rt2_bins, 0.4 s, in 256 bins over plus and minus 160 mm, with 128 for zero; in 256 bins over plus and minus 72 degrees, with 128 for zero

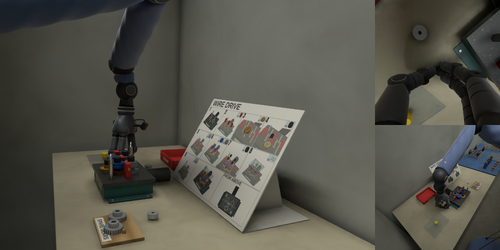R 623 49 22, -5 -5 -100, -73 -68 7, 9, tips 0 -15 175, 15 16 177, -15 17 179. Camera 341 -1029 323, 44 89 -14, 90 -44 3

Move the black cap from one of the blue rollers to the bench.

0 128 128 128 128 128 128 210 128 119 130 128 134 129 128 133 127
